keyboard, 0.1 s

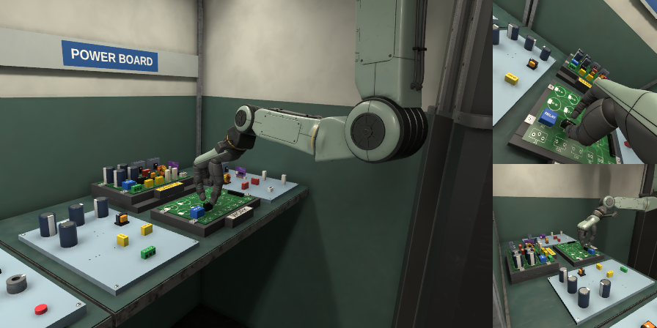R -94 312 856, -2 100 2, -77 -3 64, 7, tips 19 37 149, 21 75 150, 8 52 83, -13 48 76. Camera 370, 1 24 97, 100 -4 0

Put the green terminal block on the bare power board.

> a3 r6 s6 q3 middle 0 0 2 ring 0 0 2
